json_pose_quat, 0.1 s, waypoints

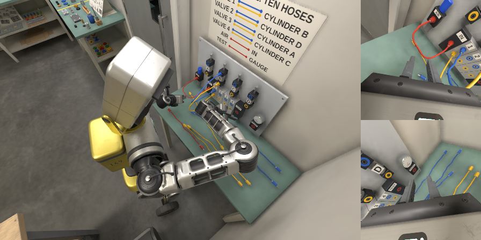R 495 -50 240, 74 -29 -61, -46 -88 -14, 31. L 343 298 133, 67 43 -60, 70 -64 32, 31. Base. Camera 110 -379 986, 16 51 -84, 93 -37 -5
{"right": {"position": [0.495, -0.050, 0.240], "rotation": [0.041, 0.862, -0.244, 0.442], "gripper": 0.031}, "left": {"position": [0.343, 0.298, 0.133], "rotation": [0.035, -0.789, -0.421, -0.446], "gripper": 0.031}, "base": [0.000, 0.000, 0.000]}

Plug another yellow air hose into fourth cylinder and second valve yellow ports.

{"right": {"position": [0.494, -0.072, 0.231], "rotation": [0.061, 0.856, -0.268, 0.438]}, "left": {"position": [0.336, 0.287, 0.126], "rotation": [0.067, -0.784, -0.447, -0.425]}}
